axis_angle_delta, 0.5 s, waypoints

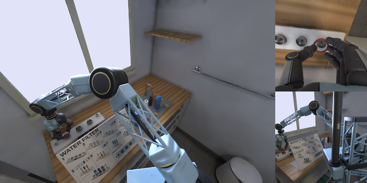R 462 681 934, -4 2 -100, -67 74 4, 31, tips 0 -26 175, 30 22 177, 0 29 179, -30 23 177. Base. Camera 25 196 1637, 76 -8 -64, -10 -99 0

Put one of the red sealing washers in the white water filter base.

position: -0.3 0.7 -1.1; rotation: 0.94 -0.35 -0.05 0.5; gripper: 1.7; thumb: 0.0 0.5 -0.2; index: 0.0 0.0 0.0; middle: 0.0 -0.7 -0.2; ring: 0.0 0.1 0.0
base: 0.0 0.0 0.0
